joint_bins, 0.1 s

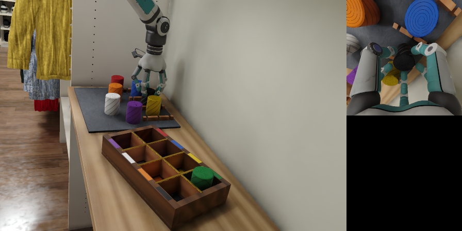R joints -29 64 66 0 50 48, 649 328 78, 1 0 -100, 95 -32 1, 60, tips 0 -38 146, 37 -12 146, 22 31 146, -23 31 146, -36 -12 147. Torso joints 824. Base. Camera 358 -755 503, 32 85 -42, 95 -28 16

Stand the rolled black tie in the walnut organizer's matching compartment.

128 128 128 128 128 128 92 128 127 128 130 128 128 129 130 128 127 130 128 126 128 128 128 128 128 128
